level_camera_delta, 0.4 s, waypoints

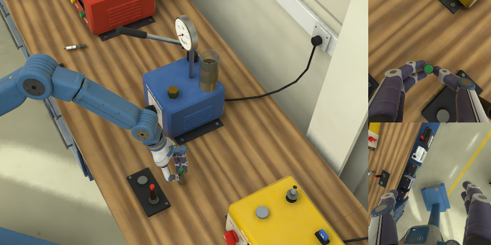R -368 1053 329, 23 97 7, -49 18 -85, 126, tips 0 -75 146, 12 74 147, -12 74 147. L -20 1386 824, 41 90 -14, -33 0 -94, 11, tips 0 14 144, 12 -16 146, -12 -12 145. Camera 2345, 0 80 59, 100 0 0

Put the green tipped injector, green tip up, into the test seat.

R500498500500500499500 L500486500500500500489t500486493i500514494m500509496
